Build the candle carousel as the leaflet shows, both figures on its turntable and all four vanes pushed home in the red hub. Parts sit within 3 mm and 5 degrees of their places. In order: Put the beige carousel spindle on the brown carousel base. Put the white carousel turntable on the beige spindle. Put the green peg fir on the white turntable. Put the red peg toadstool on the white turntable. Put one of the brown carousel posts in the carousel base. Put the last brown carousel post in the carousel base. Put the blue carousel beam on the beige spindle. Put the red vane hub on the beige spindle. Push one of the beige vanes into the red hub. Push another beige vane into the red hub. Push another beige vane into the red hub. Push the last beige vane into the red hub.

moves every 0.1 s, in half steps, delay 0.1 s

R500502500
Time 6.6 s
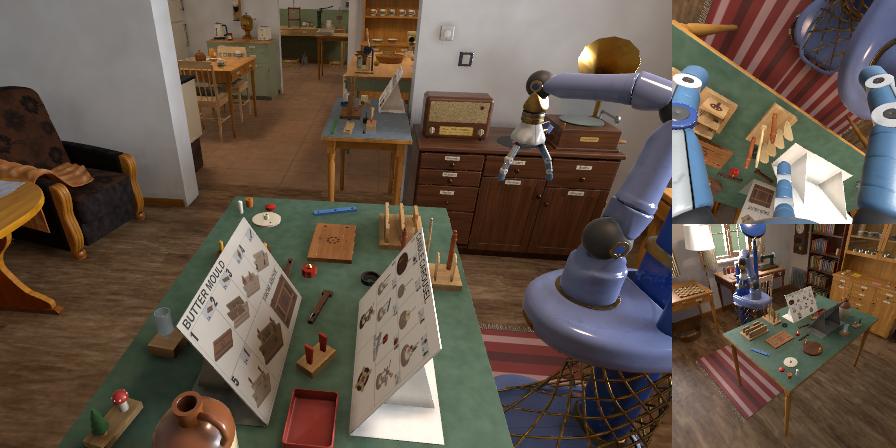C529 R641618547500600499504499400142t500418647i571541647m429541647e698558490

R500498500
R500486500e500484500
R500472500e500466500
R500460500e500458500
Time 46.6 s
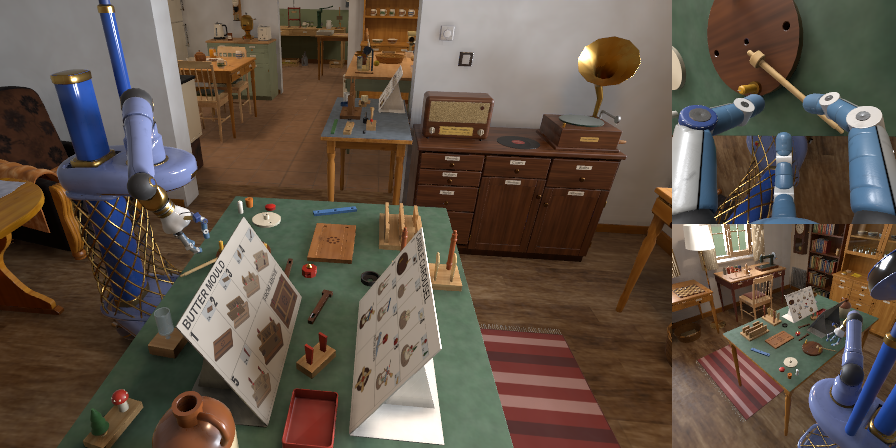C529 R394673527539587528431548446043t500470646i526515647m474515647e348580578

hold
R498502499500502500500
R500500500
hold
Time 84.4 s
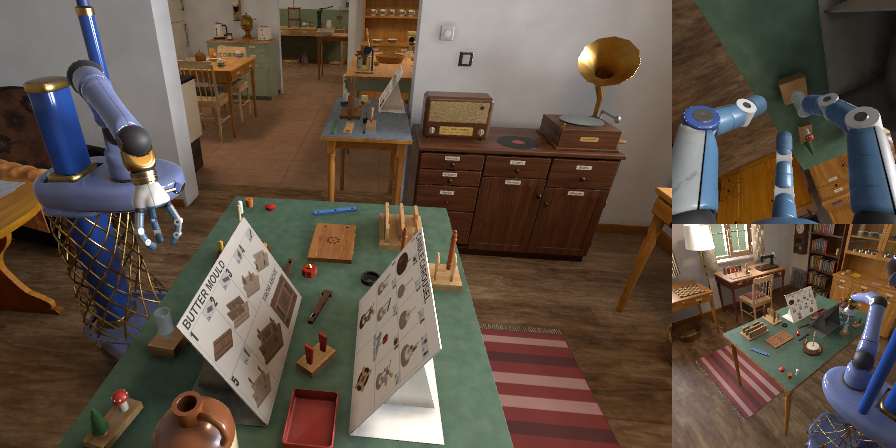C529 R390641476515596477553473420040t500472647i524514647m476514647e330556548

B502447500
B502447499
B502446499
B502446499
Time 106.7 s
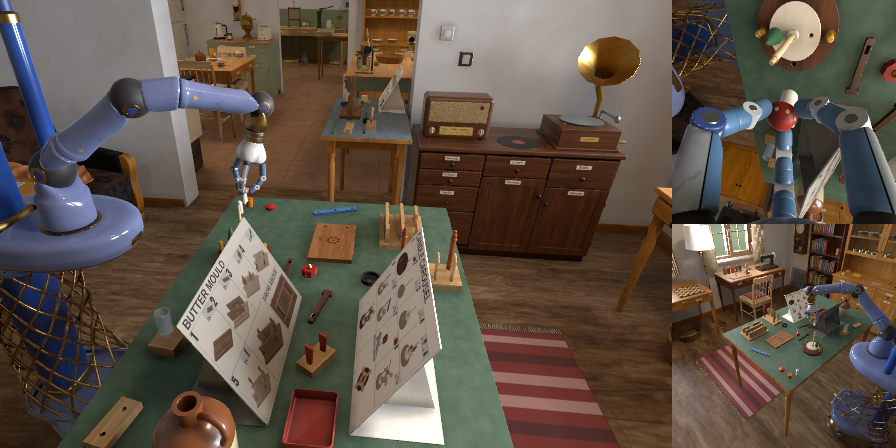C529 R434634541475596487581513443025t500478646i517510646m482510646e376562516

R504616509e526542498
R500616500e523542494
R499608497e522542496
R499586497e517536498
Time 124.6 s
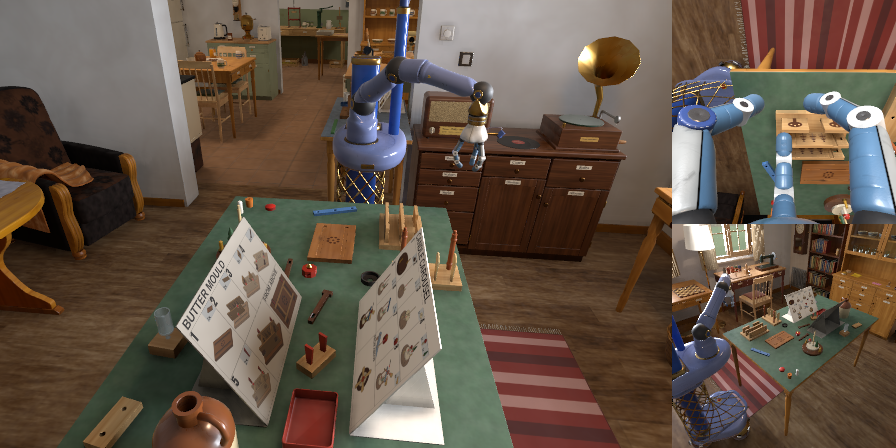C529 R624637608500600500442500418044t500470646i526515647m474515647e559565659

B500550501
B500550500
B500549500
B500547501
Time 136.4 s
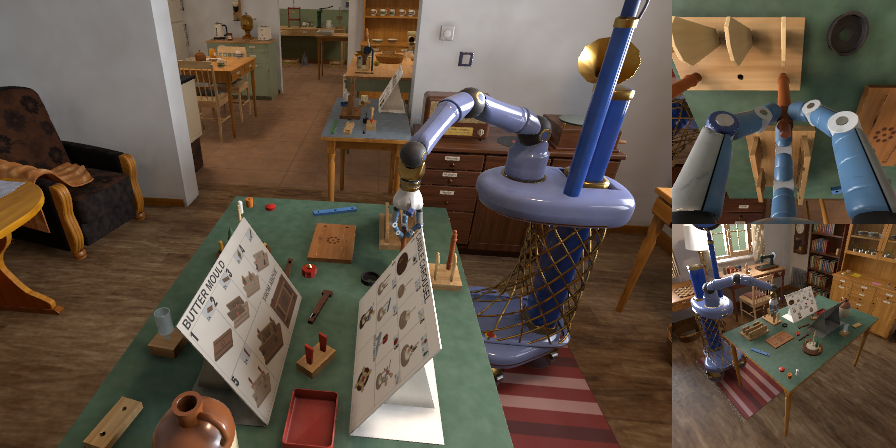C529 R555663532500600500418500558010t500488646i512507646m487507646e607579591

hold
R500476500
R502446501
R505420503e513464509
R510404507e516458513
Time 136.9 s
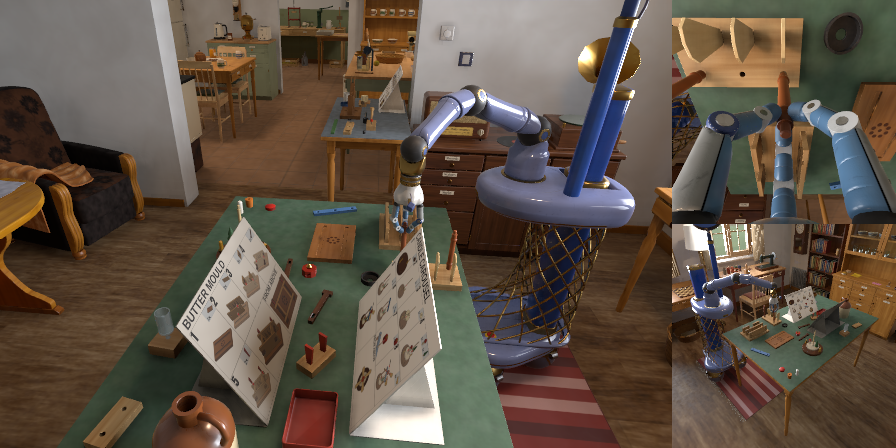C529 R555657532500600500418500558010t500488646i511507646m487507646e608577591

R517392511e522448514
R521386516e527446514
R522382518e529450513
R525382517e529454509
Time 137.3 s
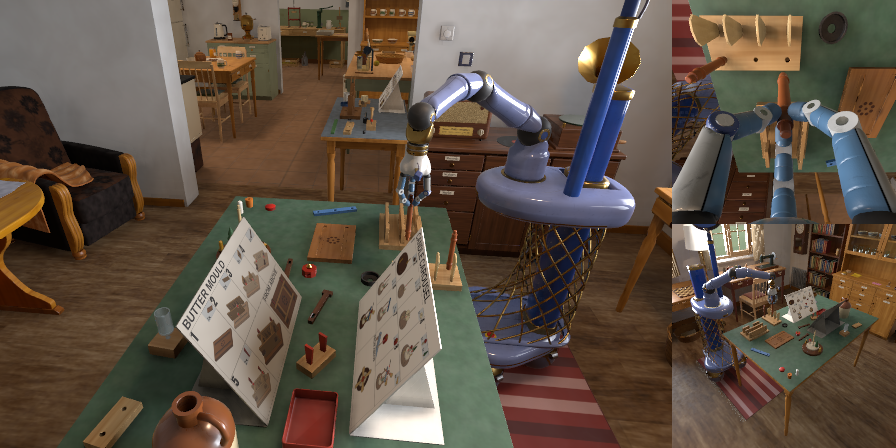C529 R559634534499600499418500558010t500488646i511507646m487507646e613566595

R526384523e529456509
R524390535e528458515
R524410562e532450542
R524436592
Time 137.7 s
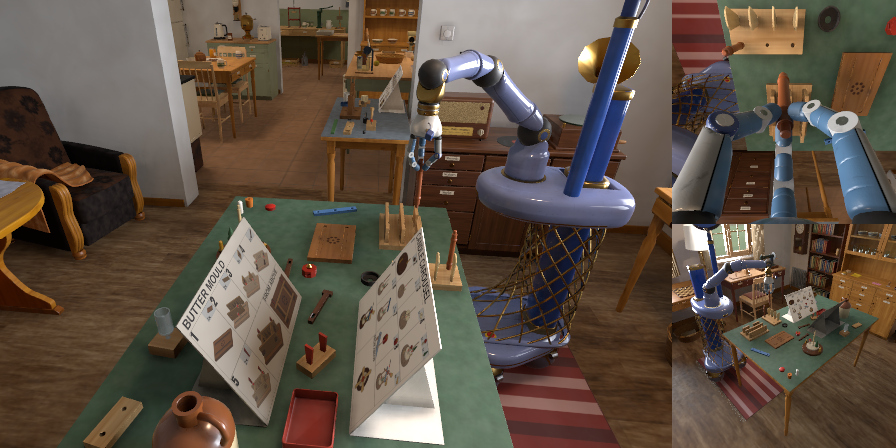C529 R564608539499600499418500558010t500488646i511507646m487507646e620555599

R523468611
R520490621
R517500624
R516502626
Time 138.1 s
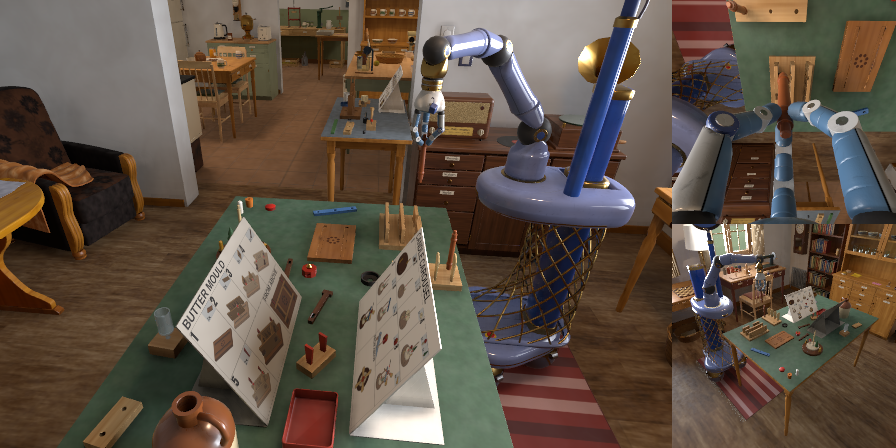C529 R569598562499600499419500558010t500488646i511507646m487507646e631542616

R516502626e560466554
R517502624e561472543
R516504626503500499500e561476530
R516504626i486492492m515493492e557480521
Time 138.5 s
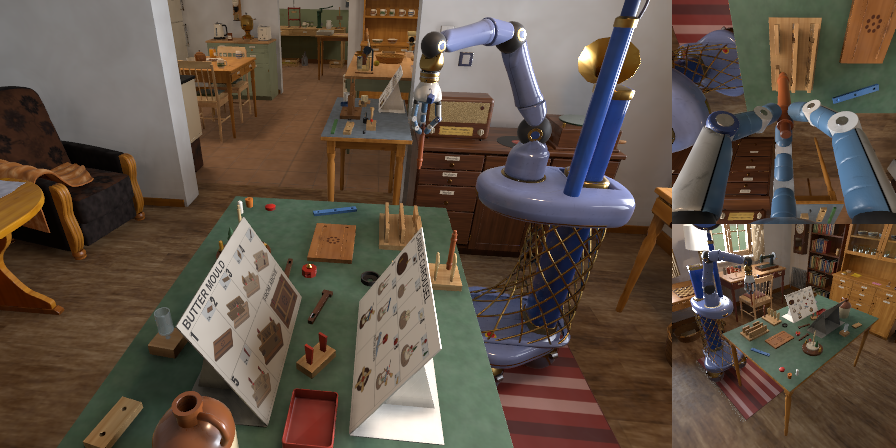C529 R572598589499600499419500558010t500488646i511507646m487507646e645534627

R516502626e551484515
R517502624
R517502624
R517502624
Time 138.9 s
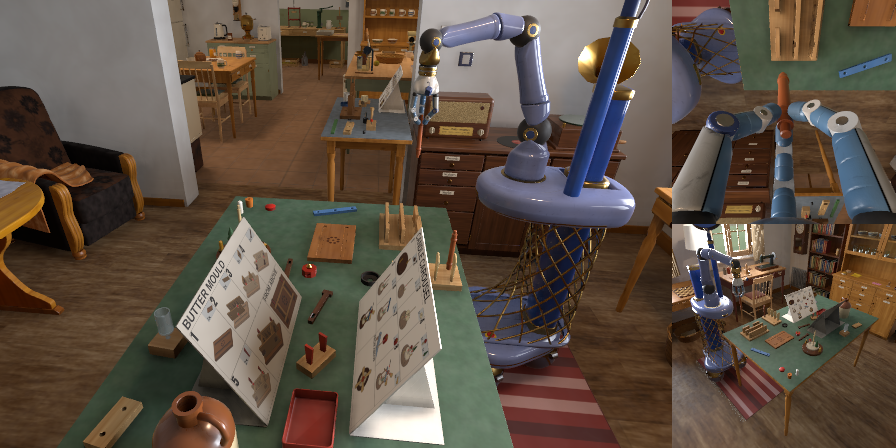C529 R576598616500600499419500558010t500488646i512506646m488507646e656530631

R517502626
R517502624
R517502624
R517504624
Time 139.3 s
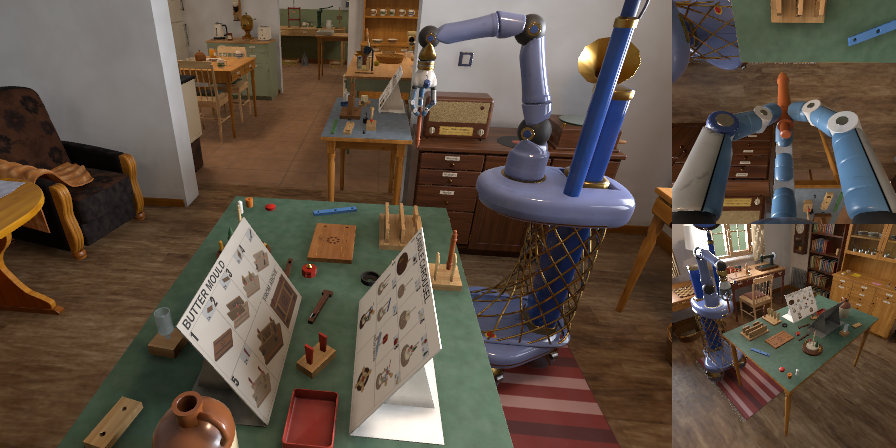C529 R580598640500600499419500558010t500488646i512506646m488507646e660529634

R517502624
R517502624e496512547
R517502622e495516554
R517504622
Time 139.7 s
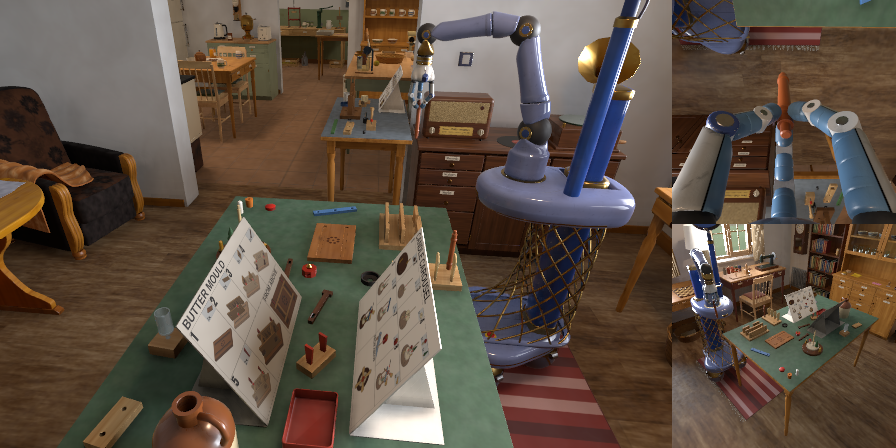C529 R584598671500600499418501558010t500488646i512506646m488507646e659531643

R517504622
R517502624
R515502623
R516504621
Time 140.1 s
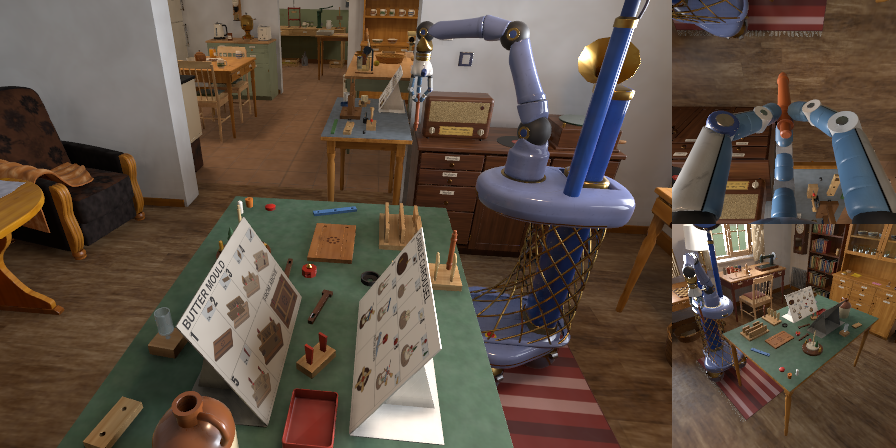C529 R588598698500600499418501558010t500488646i512506646m488507646e656537656

R515504614
R514504602t500509496i485493492m514492492
R511504583
R507502560
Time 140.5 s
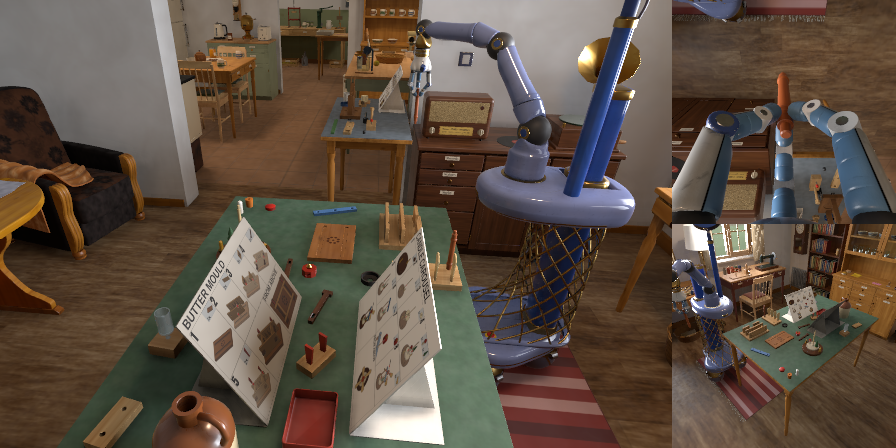C529 R591598723500600499418501558010t500488646i512506646m488507646e651547670

R504502531
hold
hold
hold
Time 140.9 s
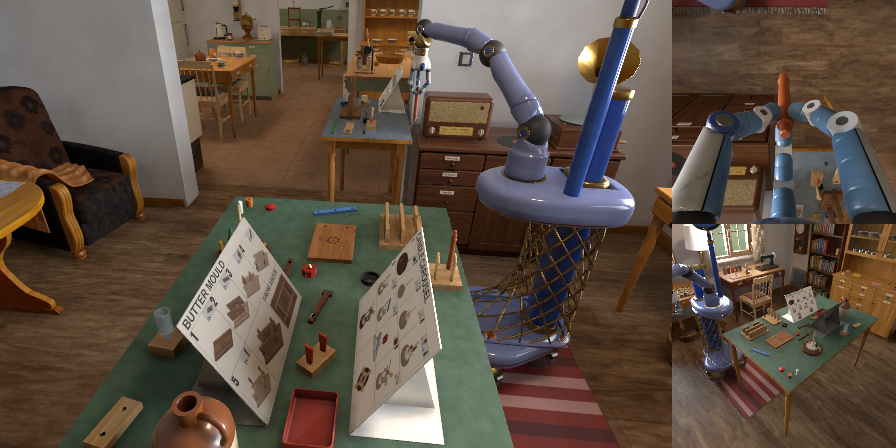C529 R592598732500600499418501558010t500488646i512507646m487507646e648553675

R500502500
hold
B500497500
B498489501
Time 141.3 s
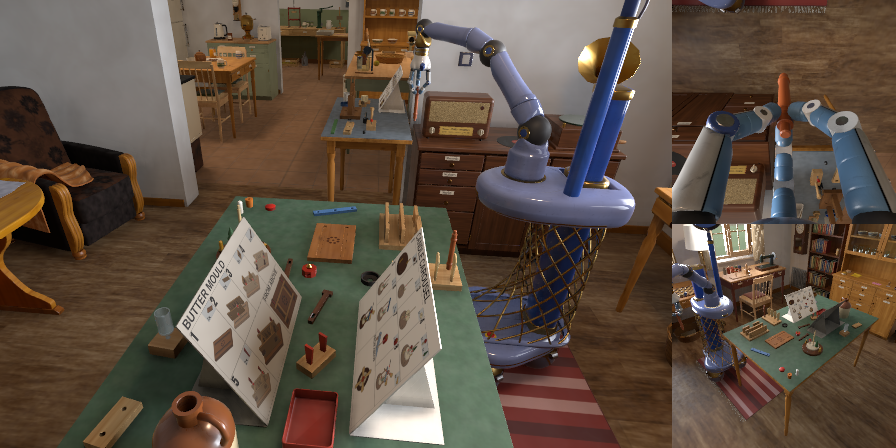C529 R592598732500600500419500558010t500488646i512507646m487507646e648553675

B496479502
B494471502
B493467503
B494469503
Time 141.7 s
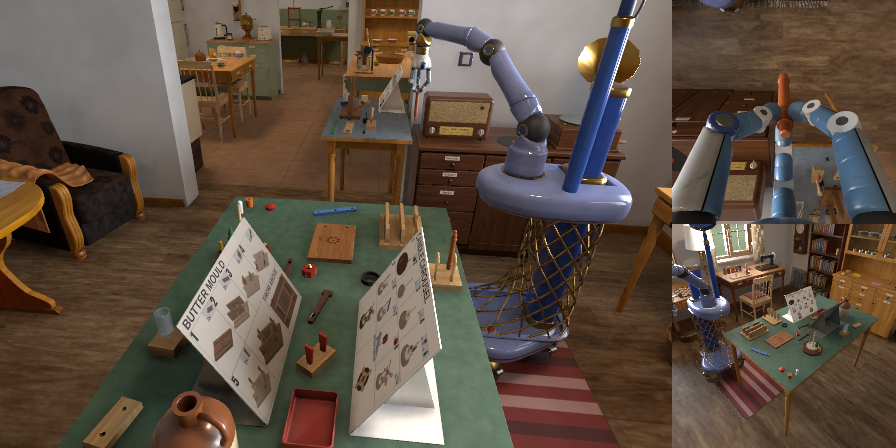C529 R595598741500600500418500558010t500488646i512507646m487507646e650553683

B496475502
B497485501
hold
hold
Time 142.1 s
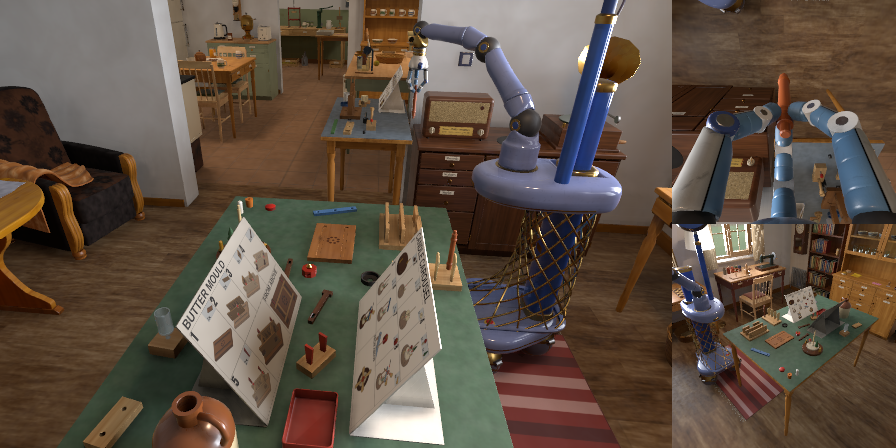C529 R595601756501600498418502557010t500488646i512507646m487507646e655550692

hold
R507508499
R508506493
hold
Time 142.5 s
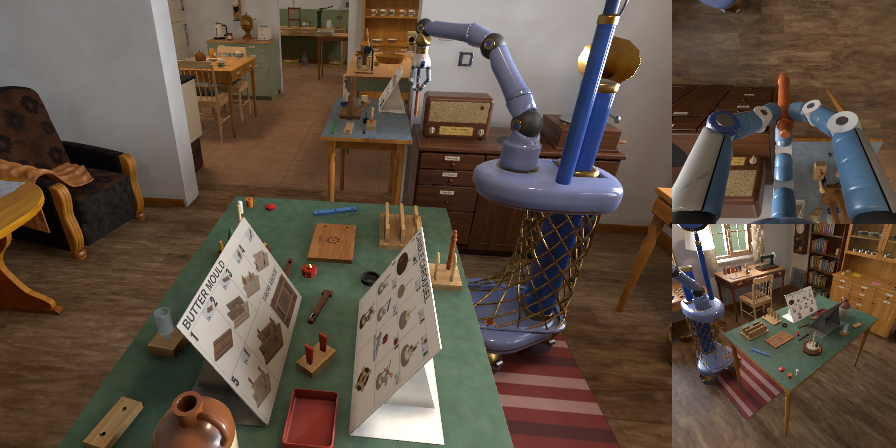C529 R596599752501600499418501557010t500488646i512507646m487507646e657547689

hold
hold
R509498487 B500499501
R508496484 B500497506
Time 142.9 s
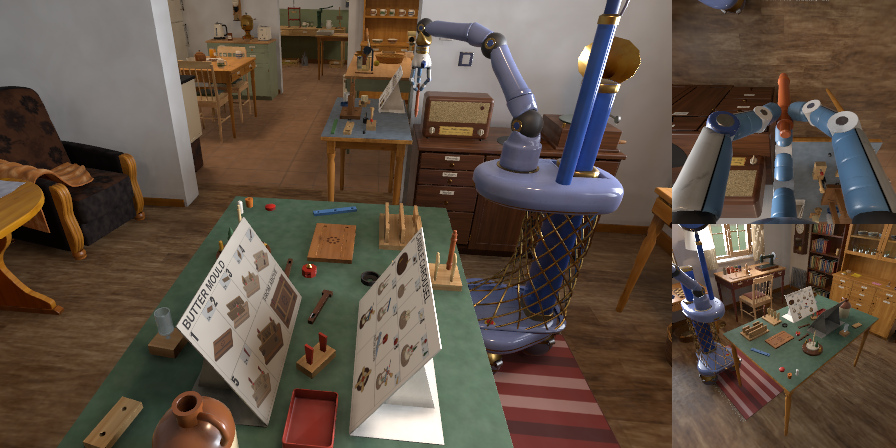C529 R597598750500600499418501557010t500488646i512507646m487507646e657547688

B500493512
B500488518
B500484524
B500480530
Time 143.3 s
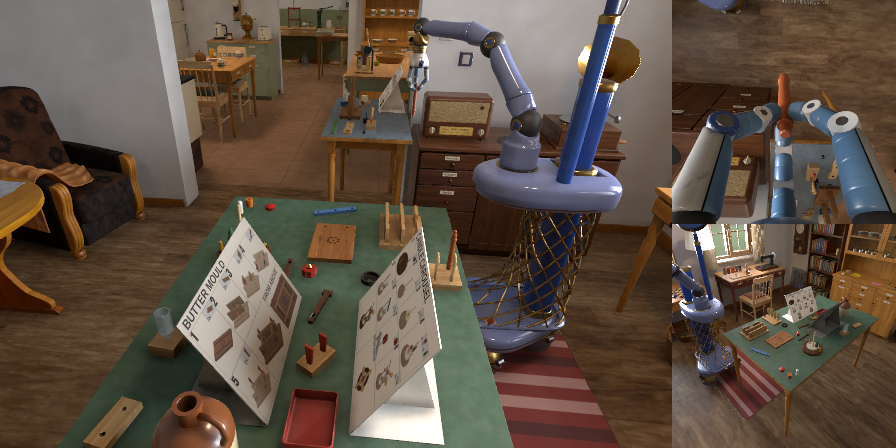C529 R592598748500600499415501553010t500488646i512507646m487507646e657546688

B501476537
B501473543
B501471549
B502468554
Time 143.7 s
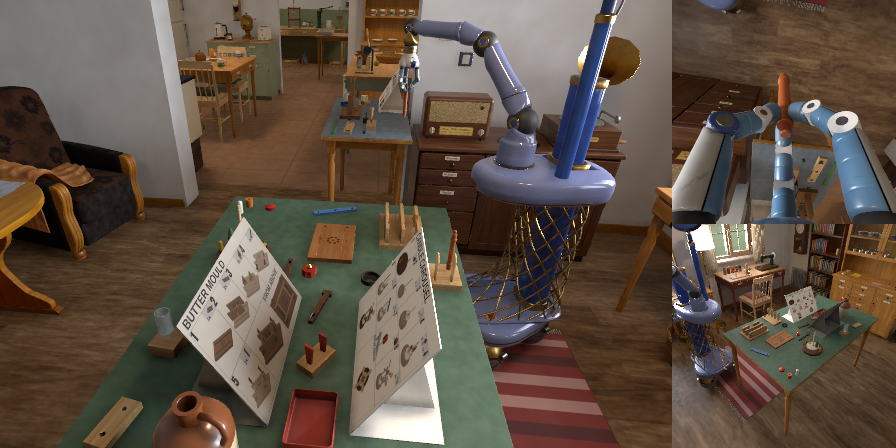C529 R580598745501600499410501543010t500488646i512507646m487507646e652546693

B502465559
B502463564
B502461568
B501459571
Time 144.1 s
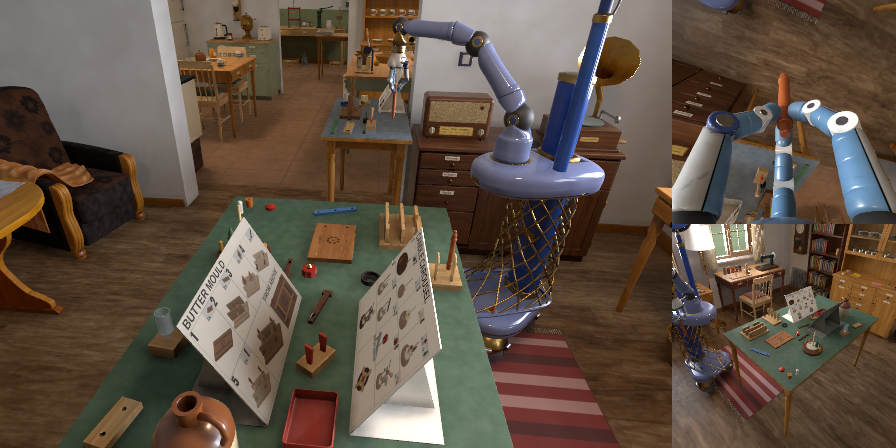C529 R569596737499600499403499525010t500488646i512507646m487507646e641546699

R453524482502500496500 B504457576
R487510491 B505455578
B503454580
R494504495 B503453582
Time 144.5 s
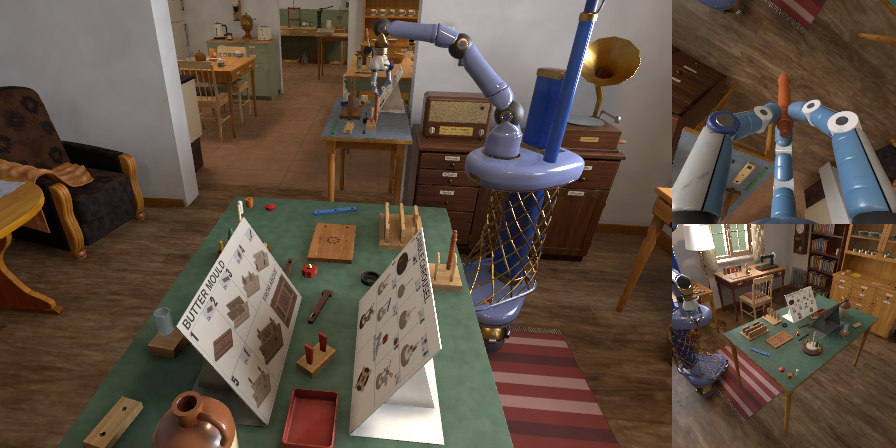C529 R545597721500600500400500502010t500488646i512507646m487507646e625549702

B504452582
B504452583
R501502498 B503453583
B503453583
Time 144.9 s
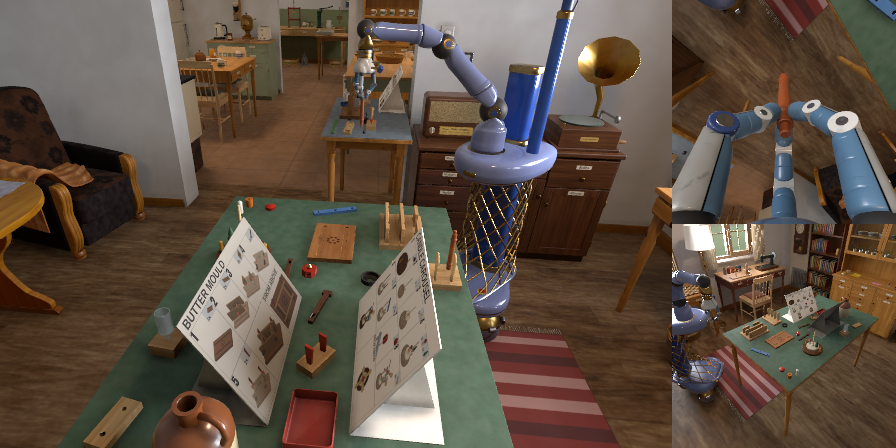C529 R528597700500600500403500477010t500488646i512507646m487507646e610550702

B504453581
R501504494 B504453580
B503455578
B503457575
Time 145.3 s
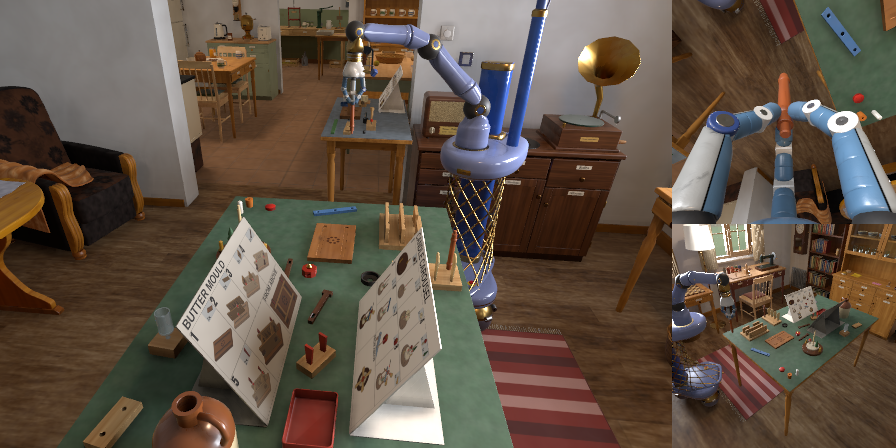C529 R517598676500600500412500453010t500488646i512507646m487507646e597550698

B503459571
B503462568
B503464564
B501464559
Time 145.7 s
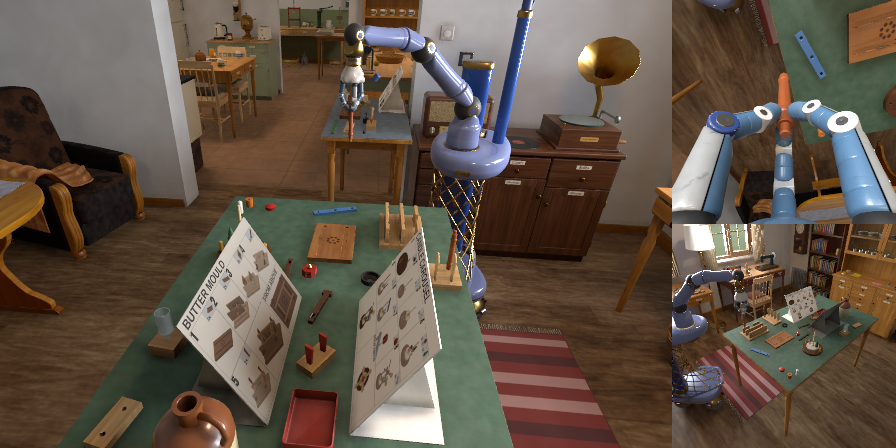C529 R515598652500600500424500435010t500488646i512507646m487507646e584551693

B501468555
B501472550
B501475544
B501478538
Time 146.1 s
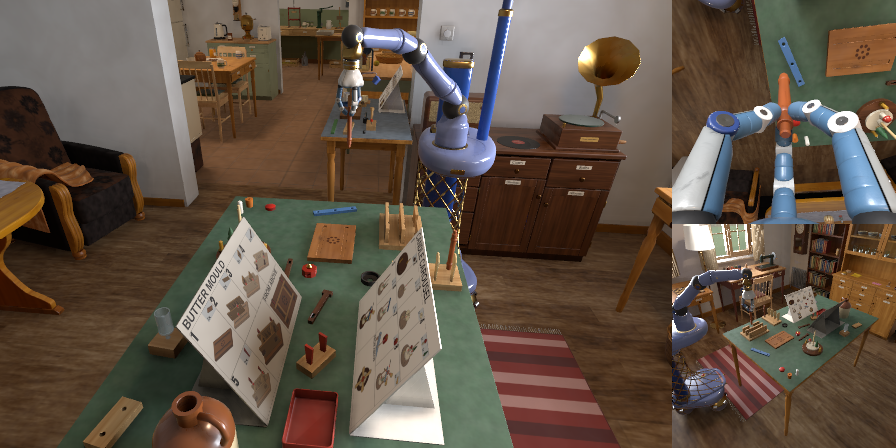C529 R514598636500600500435500424010t500488646i512507646m487507646e576552688

B501481532
B500485525
B500489518
B500493512
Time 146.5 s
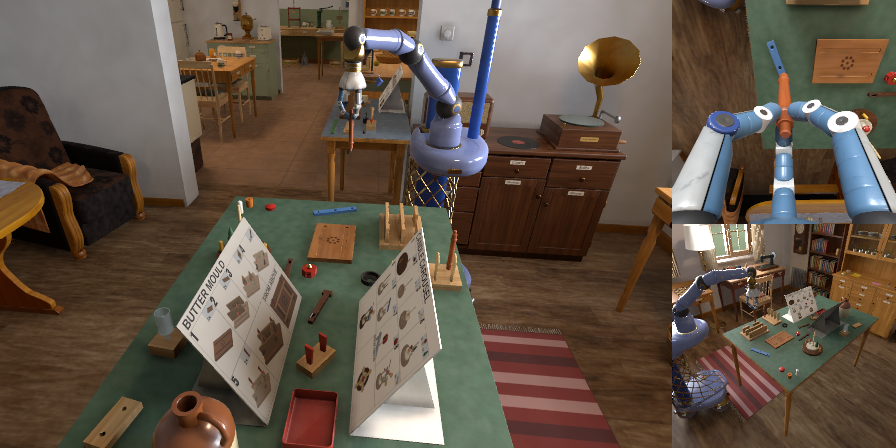C529 R515598627500600500442500418010t500488646i512507646m487507646e572552683

hold
hold
hold
hold
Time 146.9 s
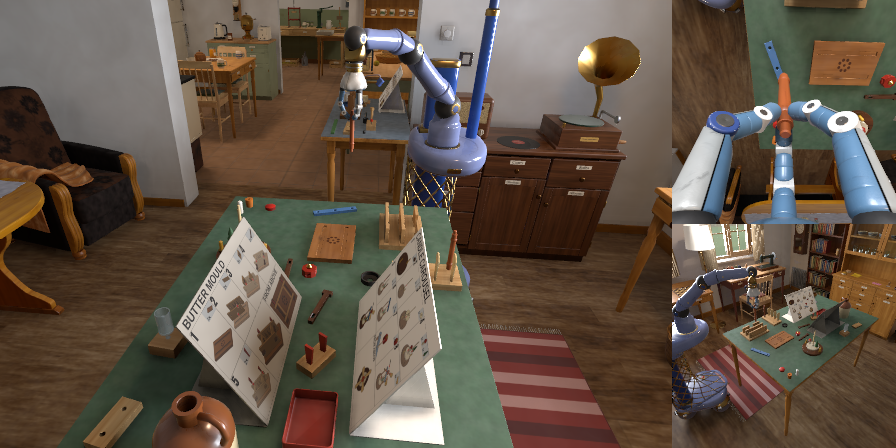C529 R516598625500600500444500417010t500488646i512507646m487507646e571552682

hold
B500499500
B500496500
B500493500
B500491500
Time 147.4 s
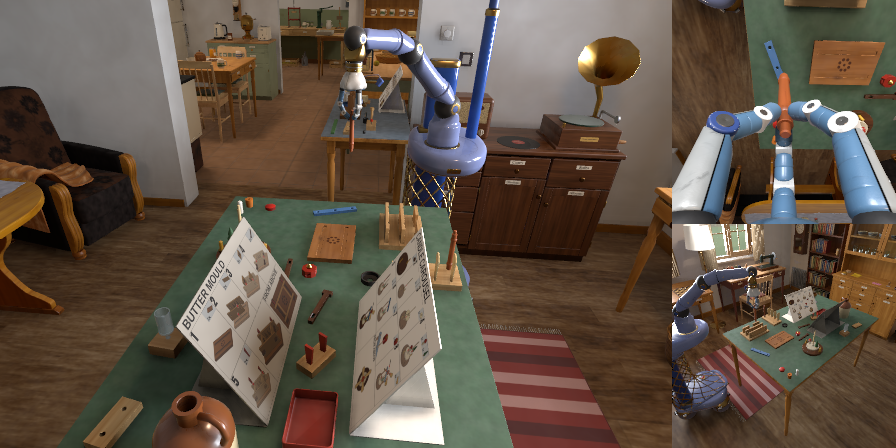C529 R515598625500600500444500417010t500488646i512507646m487507646e570552682

B500488500
B500484500
B500481500
B499479500
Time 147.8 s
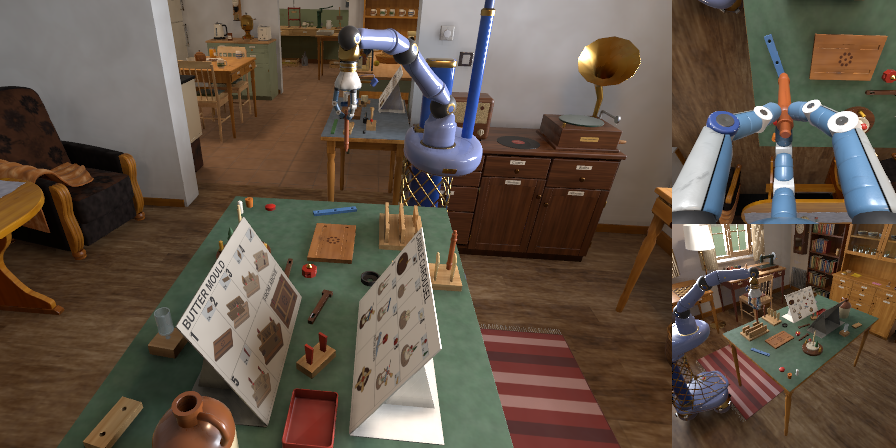C529 R510598626500600500444500417010t500488646i512507646m487507646e565552683

B499476500
B500473500
B500470501
B500468501
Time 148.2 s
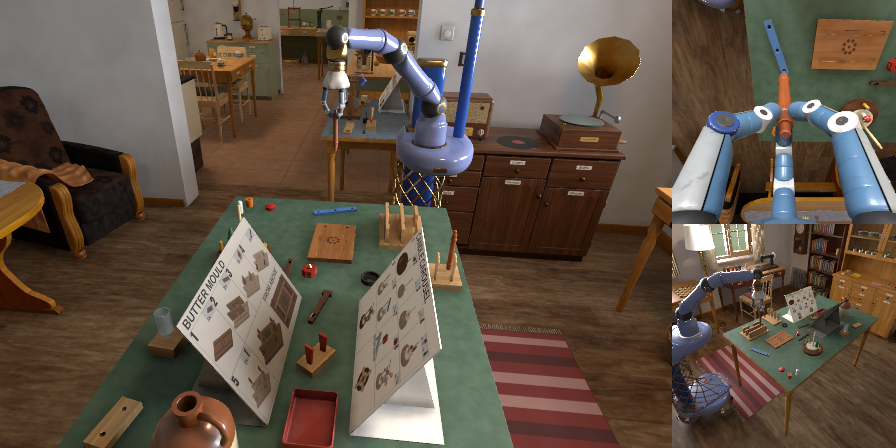C529 R499598627500600500444500417010t500488646i512507646m487507646e555552684

B499465500
B499463500
B500460500
B500458500
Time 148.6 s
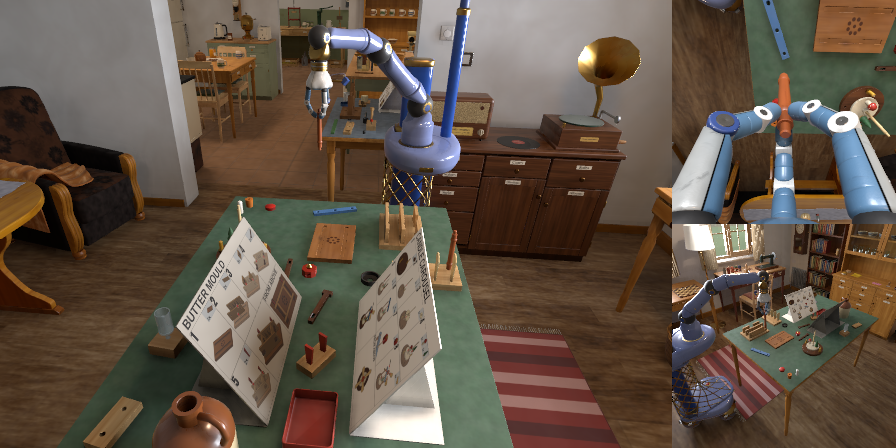C529 R484598628500600500444500417010t500488646i512507646m487507646e539552685

B499457500
B499455500
B500453500
B500451500
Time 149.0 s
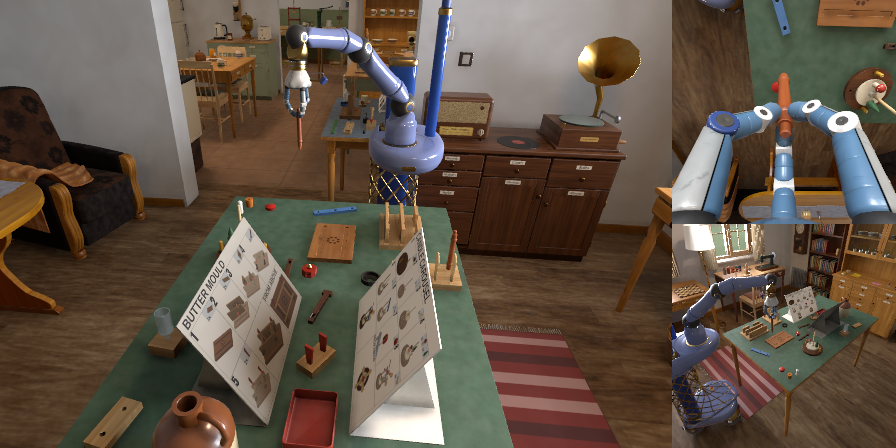C529 R465598630500600500444500417010t500488646i512507646m487507646e520552687

B499450500
B499449501
B499448501
B499446500
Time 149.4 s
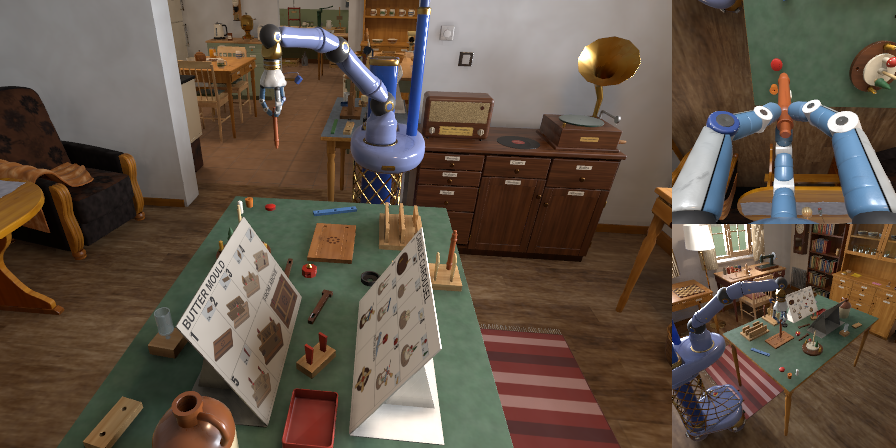C529 R443598632500600500444500417010t500488646i512507646m487507646e498552689

B499445500
B500444500
B500445500
B499445500
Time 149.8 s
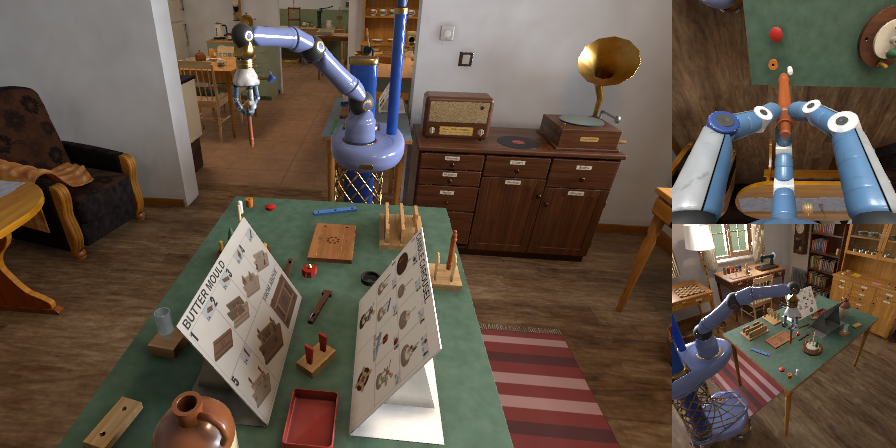C529 R419598634500600500444500417010t500488646i512507646m487507646e474552691

B499444500
B499444500
B499444501
B499444501
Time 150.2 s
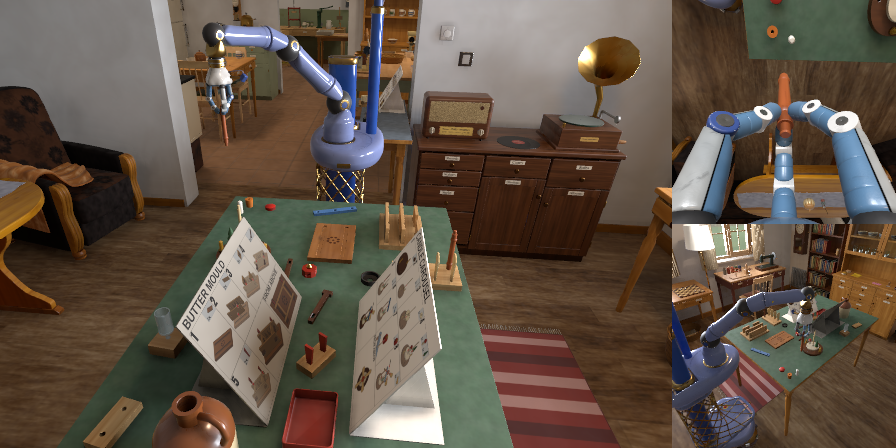C529 R397598636500600500444500417010t500488646i512507646m487507646e450552693

B500445500
B500446500
B499447500
B499447500
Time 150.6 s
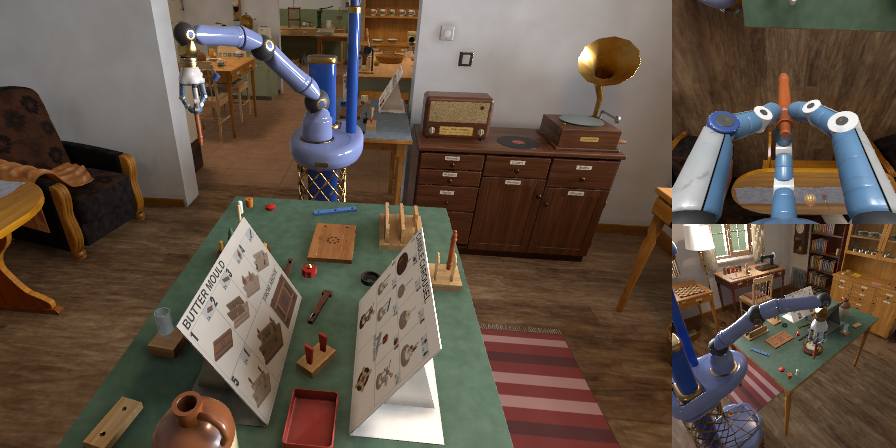C529 R370598638500600500444500417010t500488646i512507646m487507646e425552695

B499448500
B499450500
B500451501
B500453501
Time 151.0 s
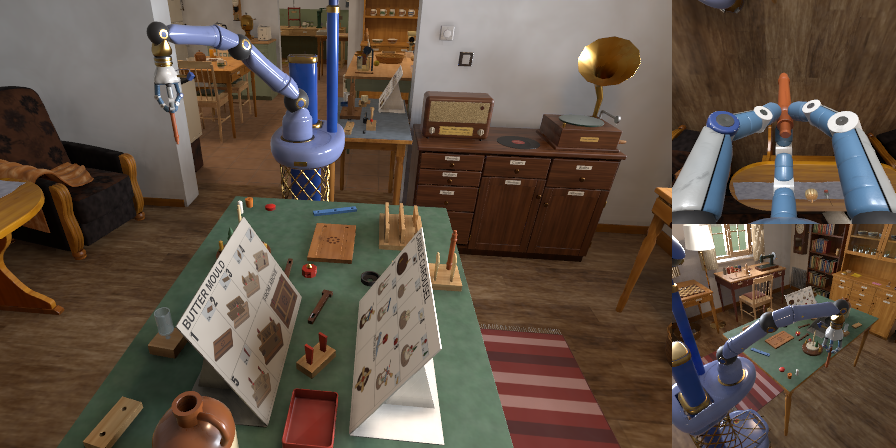C529 R350598640500600500444500417010t500488646i512507646m487507646e402552697

B499455500
B499457500
B500458500
B500461500
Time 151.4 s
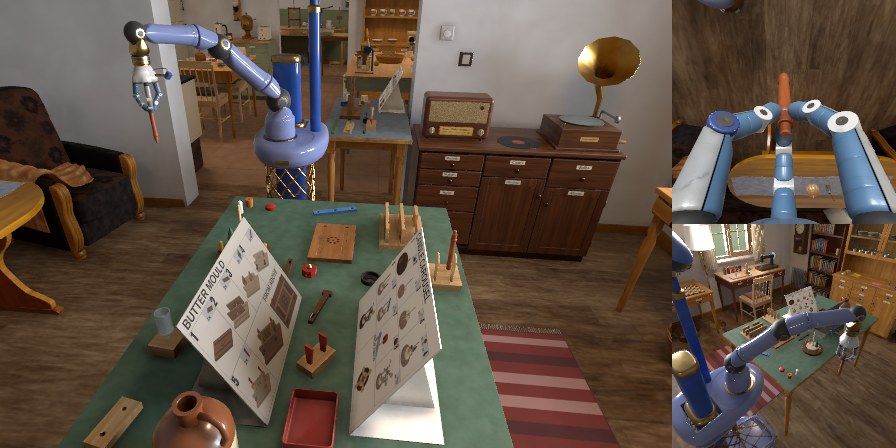C529 R327598642500600500444500417010t500488646i512507646m487507646e382552699

B499463500
B499465500
Ri485494491m515493491 B500468500
B500471500
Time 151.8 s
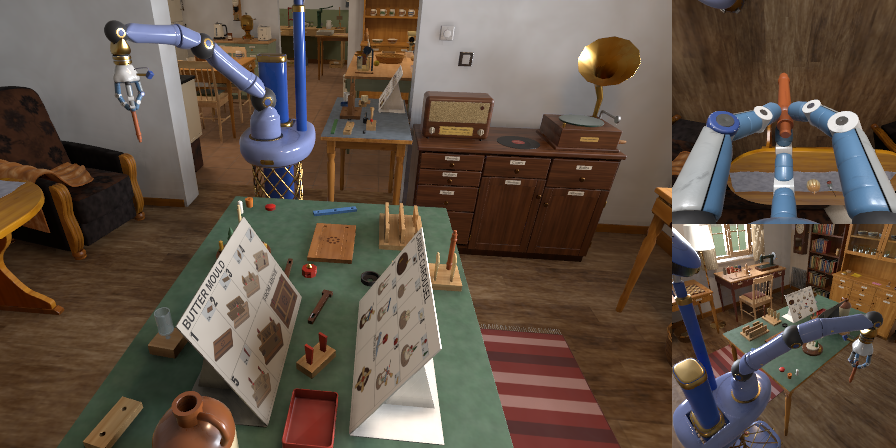C529 R313598643500600500444500417010t500488646i512507646m487507646e366552700

B500473500
B500475500
B499478500
B499482500
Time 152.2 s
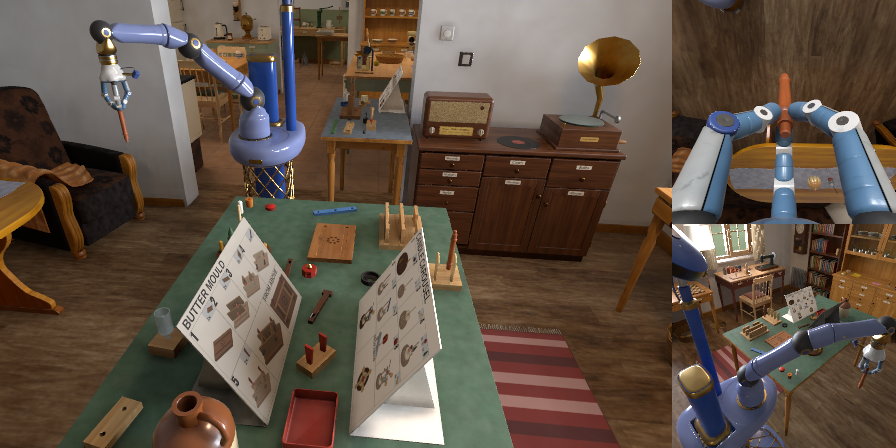C529 R298598644500600500444500417010t500488646i512507646m488507646e354552701

B500485500
B500487500
B500490500
B500493500
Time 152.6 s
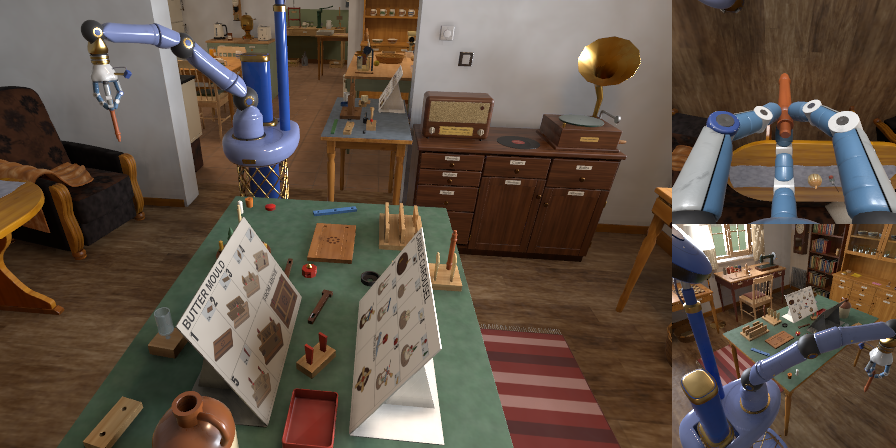C529 R291598644500600500444500417010t500488646i512507646m488507646e347552702

hold
hold
hold
hold
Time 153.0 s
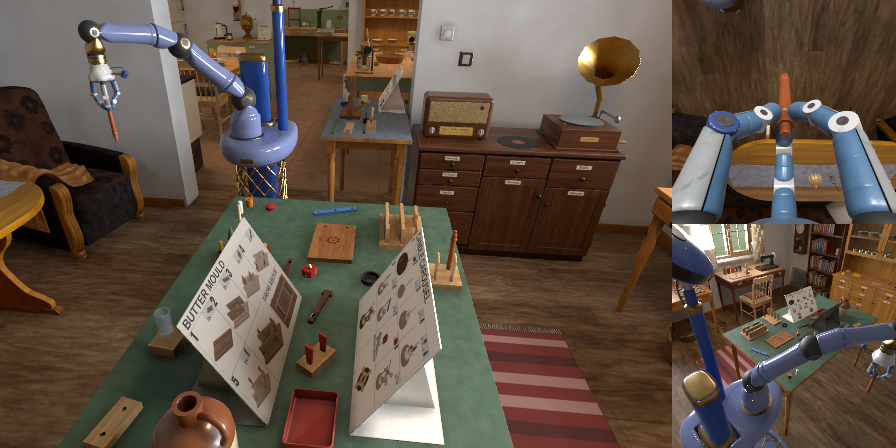C529 R290598645500600500444500417010t500488646i512507646m488507646e345552702

hold
B500499501
B500497506
B500493512
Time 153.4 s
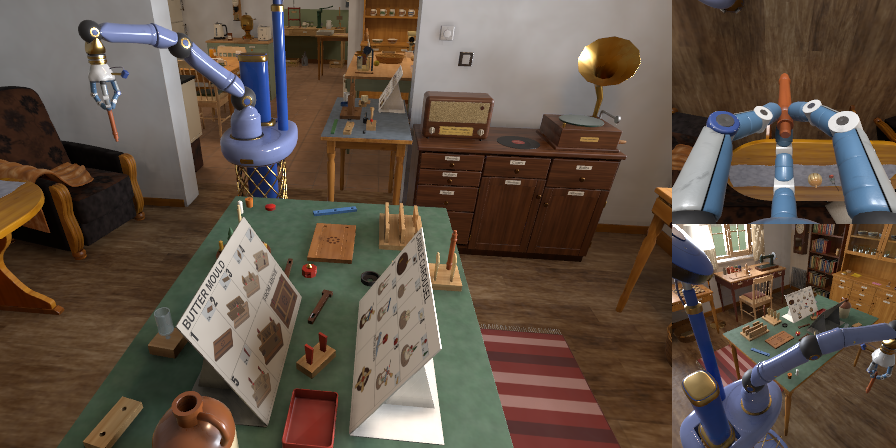C529 R290598645500600500444500417010t500488646i512507646m488507646e345552702

B500488519
B499484526
B499480533
B500476539
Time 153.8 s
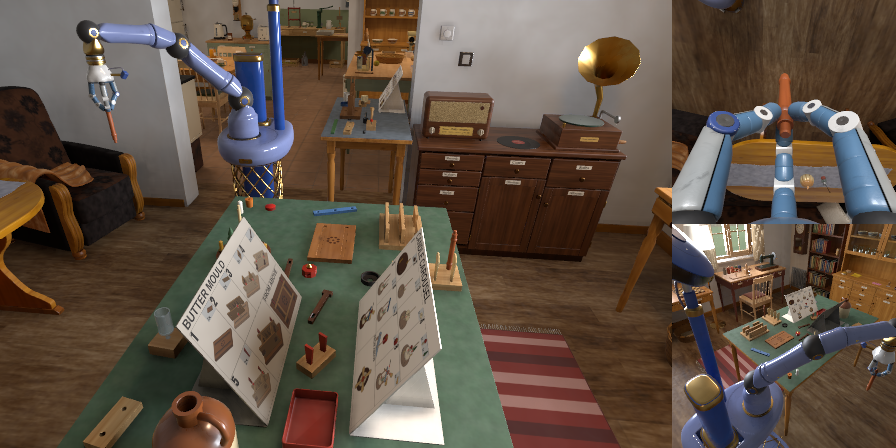C529 R291598639500600500449500414010t500488646i512507646m488507646e343552700

B500472545
B500469551
B500466556
B500462561
